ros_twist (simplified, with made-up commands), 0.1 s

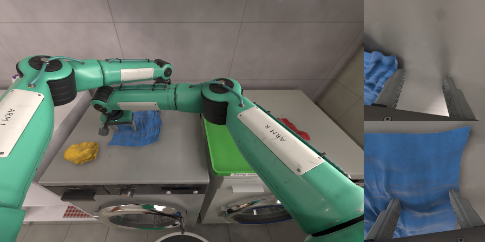R 582 257 15, 24 2 -97, -7 100 0, 70. L 727 84 18, 0 -1 -100, 65 -76 0, 54. Base. Head 0 45. Camera 135 1 510, 71 0 -71, 0 -100 0

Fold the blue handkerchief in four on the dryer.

right_twist: {linear: {x: 0.000, y: 0.004, z: 0.013}, angular: {x: 0.00, y: 0.00, z: 0.00}}
right_gripper: {position: 0.070}
left_twist: {linear: {x: 0.025, y: -0.026, z: 0.012}, angular: {x: 0.00, y: 0.00, z: 0.00}}
left_gripper: {position: 0.064}
cmd_vel: {linear: {x: 0.000, y: 0.000}, angular: {z: 0.00}}
head: {pan: 0.00, tilt: 0.00}
